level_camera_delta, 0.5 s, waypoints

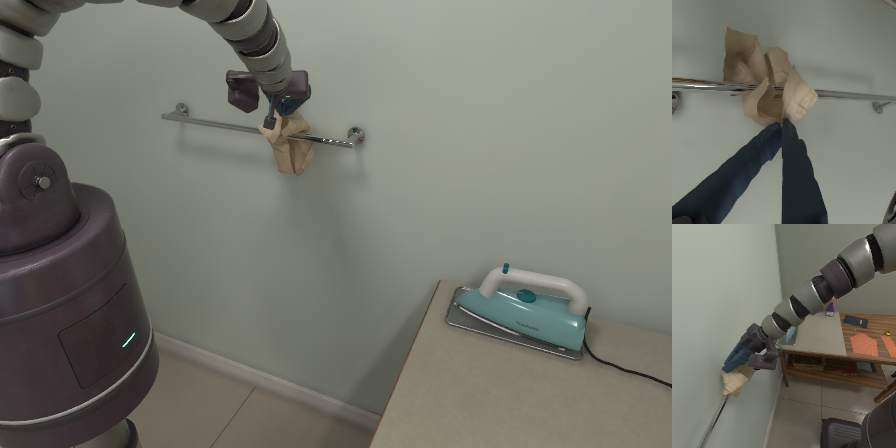R -142 358 1172, -3 58 82, -100 0 -4, 1. Camera 1599, -1 52 86, 100 2 0

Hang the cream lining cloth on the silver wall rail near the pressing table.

R479523454496510500499
